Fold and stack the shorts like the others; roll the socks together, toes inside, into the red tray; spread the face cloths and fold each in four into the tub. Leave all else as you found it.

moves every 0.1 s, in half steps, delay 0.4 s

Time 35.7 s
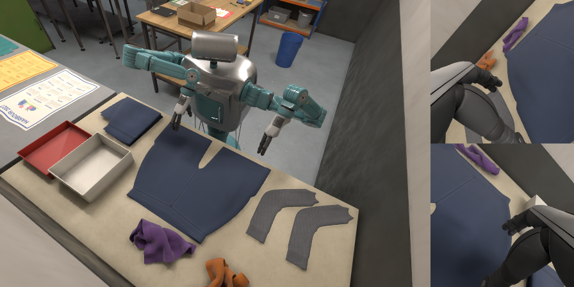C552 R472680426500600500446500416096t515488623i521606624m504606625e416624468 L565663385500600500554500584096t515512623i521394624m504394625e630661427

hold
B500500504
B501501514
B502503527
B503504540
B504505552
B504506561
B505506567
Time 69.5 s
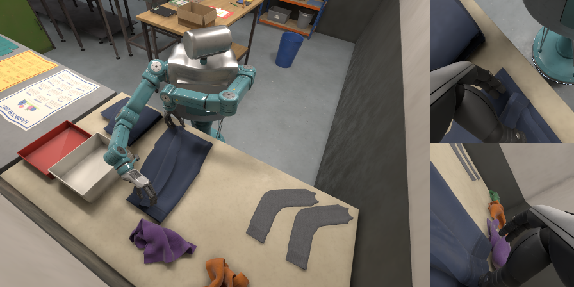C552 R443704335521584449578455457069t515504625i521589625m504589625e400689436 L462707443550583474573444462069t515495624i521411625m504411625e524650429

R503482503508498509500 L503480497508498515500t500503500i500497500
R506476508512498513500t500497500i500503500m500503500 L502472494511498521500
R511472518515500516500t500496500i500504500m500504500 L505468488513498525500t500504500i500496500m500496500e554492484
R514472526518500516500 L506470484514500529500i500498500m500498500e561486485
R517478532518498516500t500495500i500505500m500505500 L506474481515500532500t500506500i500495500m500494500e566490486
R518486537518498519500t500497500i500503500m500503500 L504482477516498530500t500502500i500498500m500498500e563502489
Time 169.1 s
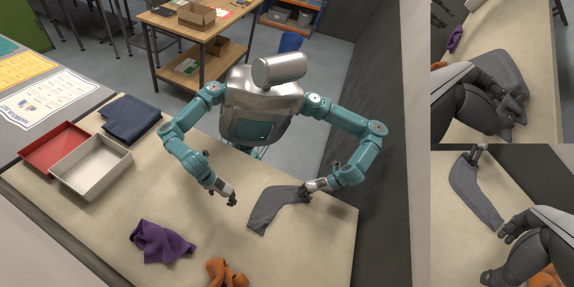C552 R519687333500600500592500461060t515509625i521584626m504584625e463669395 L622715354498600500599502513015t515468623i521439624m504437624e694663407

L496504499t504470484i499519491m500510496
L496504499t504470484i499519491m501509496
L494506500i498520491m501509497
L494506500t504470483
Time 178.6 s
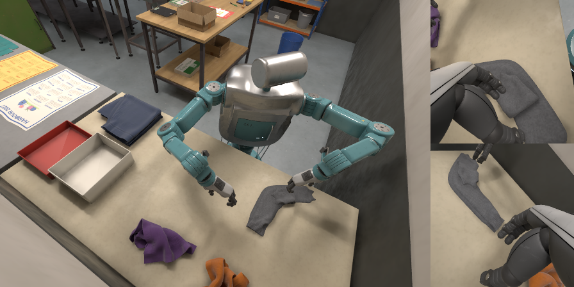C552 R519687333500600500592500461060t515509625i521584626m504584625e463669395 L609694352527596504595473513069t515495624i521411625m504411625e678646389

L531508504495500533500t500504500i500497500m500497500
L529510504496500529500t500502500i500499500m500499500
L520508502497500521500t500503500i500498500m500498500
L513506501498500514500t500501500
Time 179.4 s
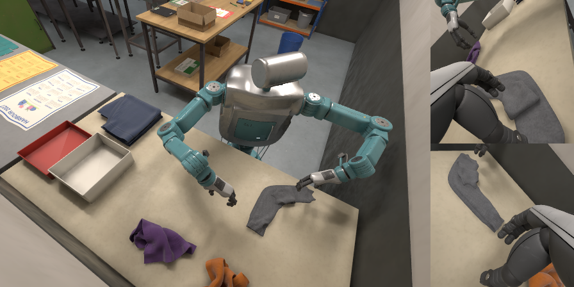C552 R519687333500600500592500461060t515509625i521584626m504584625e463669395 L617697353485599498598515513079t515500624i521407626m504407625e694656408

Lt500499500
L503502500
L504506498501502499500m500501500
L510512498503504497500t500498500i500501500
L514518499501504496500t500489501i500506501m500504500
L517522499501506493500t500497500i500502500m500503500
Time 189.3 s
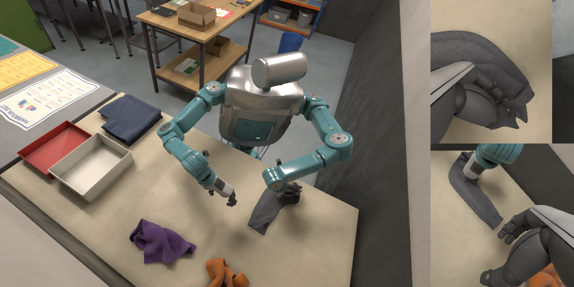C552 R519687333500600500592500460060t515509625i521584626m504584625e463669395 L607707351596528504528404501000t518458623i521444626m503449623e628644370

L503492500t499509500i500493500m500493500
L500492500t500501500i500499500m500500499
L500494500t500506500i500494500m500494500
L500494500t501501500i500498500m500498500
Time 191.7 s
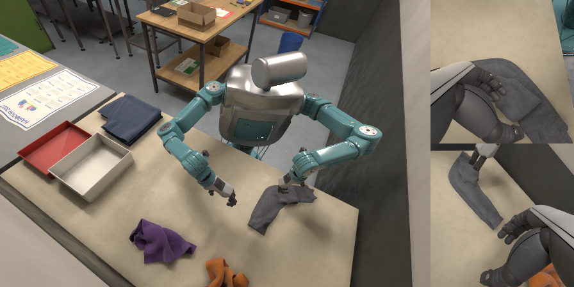C552 R519687333500600501592500460060t515509625i521584626m504584625e463669395 L600695351560580502580440503060t515491625i521415626m504415626e656639376

L507500498499500537500t500508500i500492500m500492500e553522531
L508502499499500537500t500504500i500497500m500497500
L510506501498500538500t500508500i500493500m500492500
L510508501499500537500t500504500i500497500m500496500
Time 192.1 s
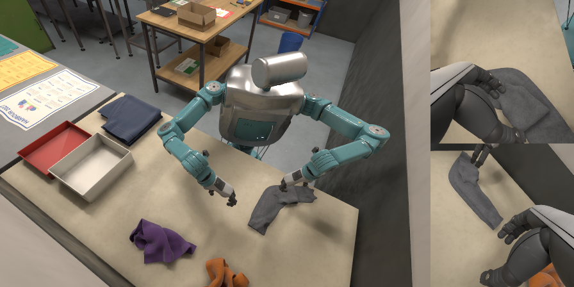C552 R519687333500600500592500461060t515509625i521584626m504584625e463669395 L600694351535594501594465503072t515496625i521409626m504409626e669644382

L510508501499500534500t500506500i500494500m500494500
L508510499499498528500
L506510500498498520500t500503500i500497500m500497500
L503506500499500513500
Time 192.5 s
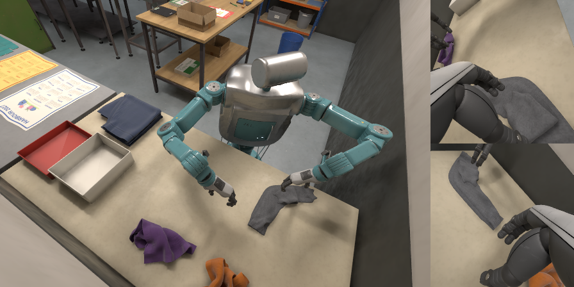C552 R519687333500600500592500461060t515509625i521584626m504584625e463669395 L601695351508600500600492503086t515504625i521403626m504402626e680651390

hold
hold
hold
L506502500
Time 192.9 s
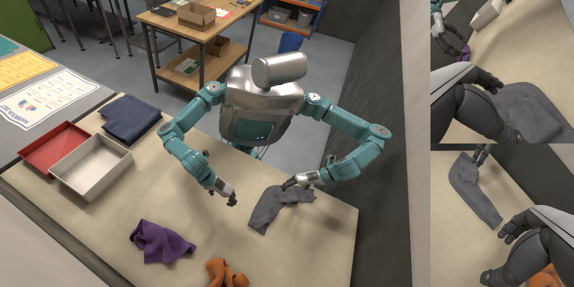C552 R519687333500600500592500461060t515509625i521584626m504584625e463669395 L602697351492600500600508504094t515508624i521399626m504399626e685656394

L513502501t500495501m500501500
L523504501t501484503i499507502m500505500
L531508504t500496500i500502500m500504500
L540510503t500500499
L544510504500500497500t500504498i500499498m500504499
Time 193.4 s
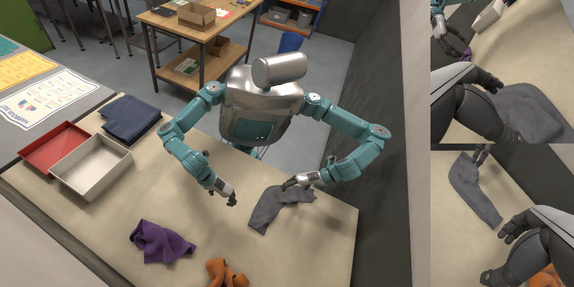C552 R519687333500600500592500460060t515509625i521584626m504584625e463669395 L603697351492600500600508504094t515508624i521399626m504399626e685656395

L546510503t500500499i500501499
L543510503t500497500i500503500m500505500
L538510502501500499500t500496500i500505500m500504500
L536510502t500495500i500505500m500505500
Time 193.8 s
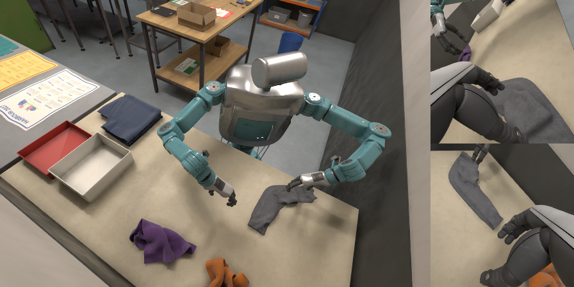C552 R519687333500600500592500461060t515509625i521584626m504584625e463669395 L610699352492600500600508504084t515501625i521402626m504403626e689657400

L533510502500500497500m500504500
L528510501t500496500i500504500m500505500e509494516
L521510500t500496500i500504500
L518510500t500496500i500505500m500505500
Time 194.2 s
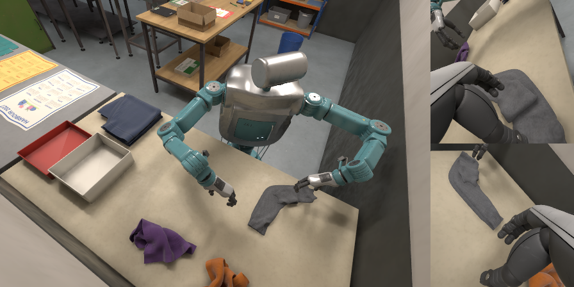C552 R519687333500600500592500461060t515509625i521584626m504584625e463669395 L618700352493600500600507504078t515499625i521405626m504408625e692658404

L516514500500500497500t500496500i500504500m500504500
L516516500501500496500t500496500i500505500m500505500
L514520502501500496500t500496500i500505500m500504500
L513520501t500496500i500505500m500505500
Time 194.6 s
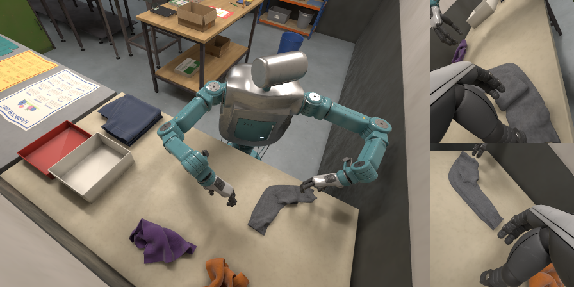C552 R519687333500600500592500460060t515509625i521584626m504584625e463668395 L624702353494600499600506504068t515495625i521411625m504413625e694657407

L508518499500500497500t500496500i500505500m500504500
L506520500500500497500t500496500i500505500m500505500
L503526500501500496500t500496500i500505500m500503500
L501532501501500496500t500496500i500504500m500502500
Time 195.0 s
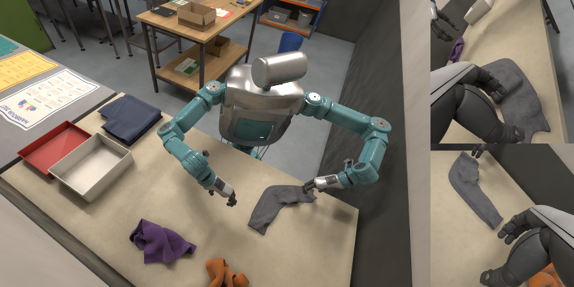C552 R519687333500600501592500460060t515509625i521584626m504584625e463668395 L627706353496600500600504504058t515490625i521416625m504418625e694658408

L500526500500500497500t500498500i500502500
L500516500t500490499i500507499m500504500
L500508500t500499500i500501500m500501500
Lt500494499i500504499m500502499
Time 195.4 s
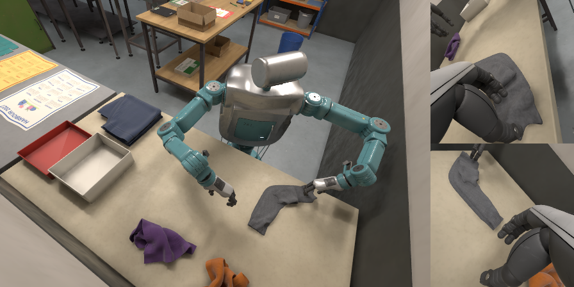C552 R519687333500600500592500461060t515509625i521584626m504584625e463668395 L629711353498600500600502504048t515486625i521422625m504424625e694659408

L500500500t500503500i500497500m500498500
hold
hold
hold
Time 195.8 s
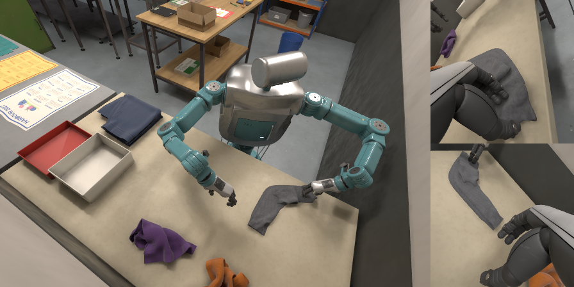C552 R519687333500600500592500461060t515509625i521584626m504584625e463668395 L629715353500600500600500504037t515479624i521428625m504426625e694660408

L500502500
L500504500
L500506500
L500506500
L500506500
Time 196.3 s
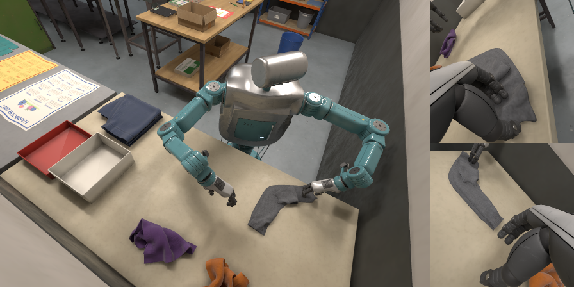C552 R519687333500600500592500461060t515509625i521584626m504584625e463668395 L629715353500600500600500504042t515482624i521425625m504425625e694660408

L500508500t500498500i500502500m500502500
Lt500496500m500501500
L500506500t501484497i500509499m500504499
L497506500t502470492i500518496m500509498
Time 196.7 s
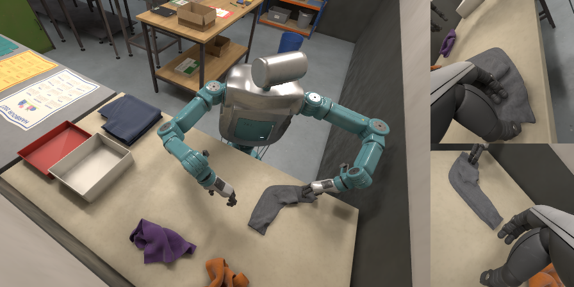C552 R519687333500600500592500461060t515509625i521584626m504584625e463668395 L629715353500600500600500504042t515482624i521425625m504425625e694661408

L497506500t504462485i499525492m500514496
L494504500t503470487i499521493m500513497
L494502500t502483492i499514495m500510498
L494504500t502486494i500513496m500505500
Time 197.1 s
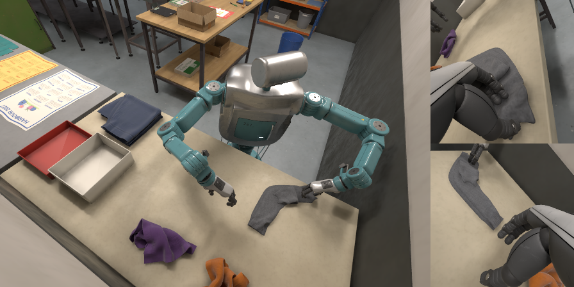C552 R519687333500600500592500460060t515509625i521584626m504584625e463668395 L628716353499600500600501504029t516473623i521430624m504427624e694661408

L494504500t502487495m500504500
L493506499t501489496i500513497
L493506499t501488495m500504499
L494506500t501489496m500504500
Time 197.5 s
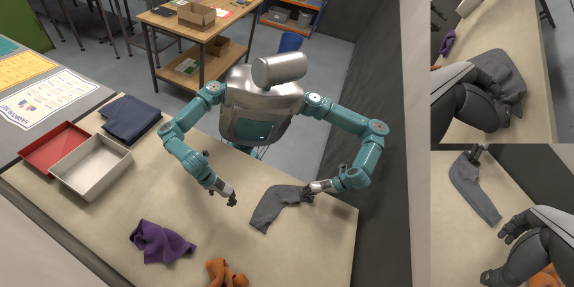C552 R519687333500600500592500461060t515509625i521584626m504584625e463668395 L628716353500600500600500504000t516455618i520440622m504441622e694661407

L494506500t501485494i500514495m500505499
L494506500t502482492i500516494m500506499
L494506500t503477489i499519492m501507497
L494506500t503474486i498522490m501508496
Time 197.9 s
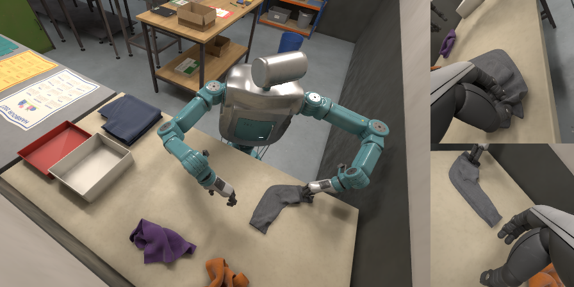C552 R519687333500600500592500461060t515509625i521584626m504584625e463668395 L626716353499600500600501504000t517456620i520441624m504442622e693661407

L494506500t503473485i499523489m501508496
L494506500i500524489
L496506502t502473485
L494506500i500525489m500507497
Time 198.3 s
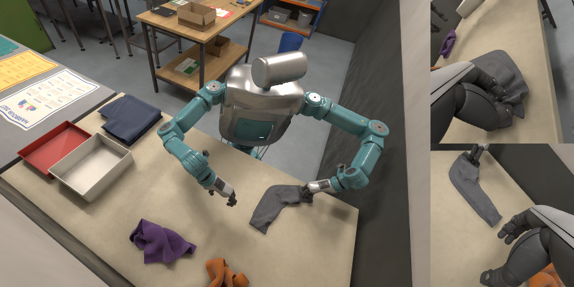C552 R519687333500600500592500461060t515509625i521584626m504584625e463668395 L625716353499600500600501504000t517455620i520441624m504445623e693661406

Lt503472484
Li500526488m500508497
hold
L500506500t504471483
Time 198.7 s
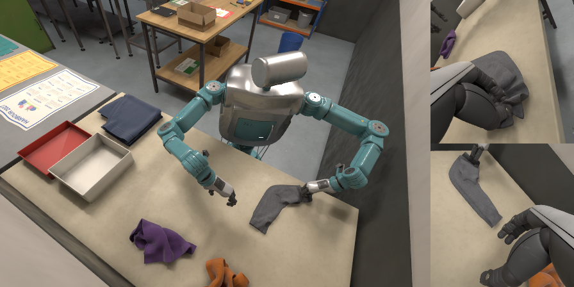C552 R519687333500600500592500461060t515509625i521584626m504584625e463668395 L624716353499600500600501504000t517455621i519441624m505447622e693661405

Lm501508496
Li498526487
L500506503t502470483
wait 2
L499502501500500494500
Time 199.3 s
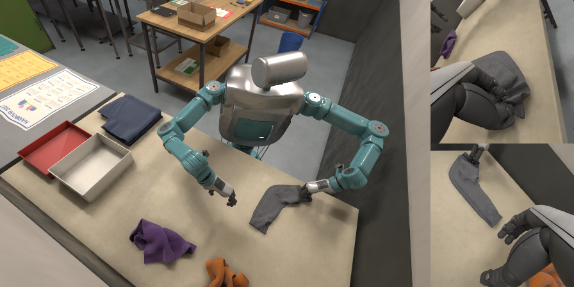C552 R519687333500600500592500460060t515509625i521584626m504584625e463668395 L624716352499600500600501504000t518455621i522441625m505448623e692661405

L499498501501500490500i498527487
L494490500500500484500
L490482499500500479500
L482478500501502474500m499508496
L477478499502502470500
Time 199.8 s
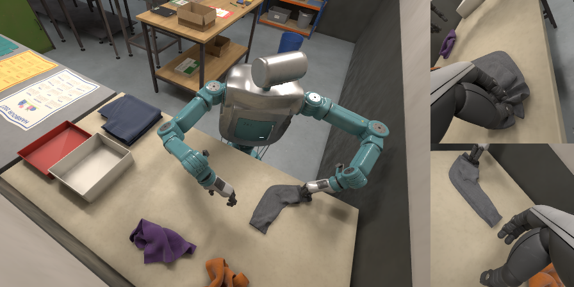C552 R519687333500600500592500461060t515509625i521584626m504584625e463668395 L624715353501600500600499504000t518455621i521441625m505448623e692661405

L473478497501500469500
L469480499500500470500t502470482i497528487m501507496
L466484499501500472500
L463488499501500474500
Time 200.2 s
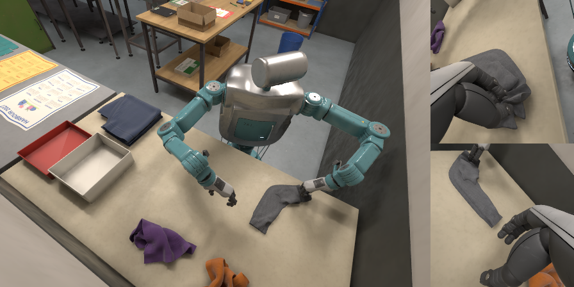C552 R519687333500600500592500460060t515509625i521584626m504584625e463668395 L622712353515599501599485504000t519455621i522441625m505448623e689659400

L462490498501500474500t503469482i498528486
L460494500501500474500m500507496
L459500498501500477500e438480458
L462506498500500479500i498529486
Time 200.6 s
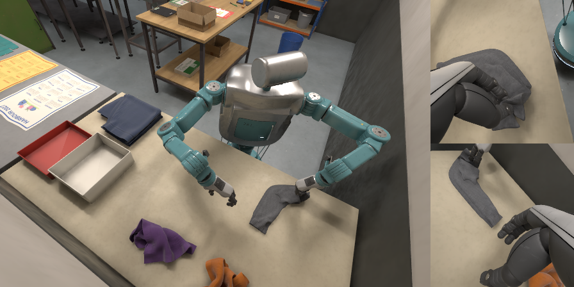C552 R519687333500600500592500461060t515509625i521584626m504584625e463668395 L617708352536593501593464503000t518455622i521441626m504450622e680654390

L463510499502500480500
L463514499500500482500t503468481
L467516498500500484500m501507496
L474516499501500487500
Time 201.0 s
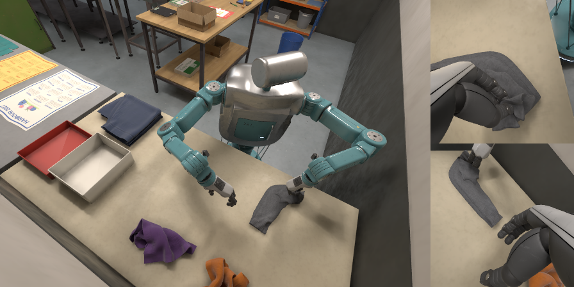C552 R519687333500600500592500460060t515509625i521584626m504584625e463669395 L609707352553585502585447503000t518455622i521441626m504450622e668651380

L482512500499500492500
L489508501500500494500
hold
hold
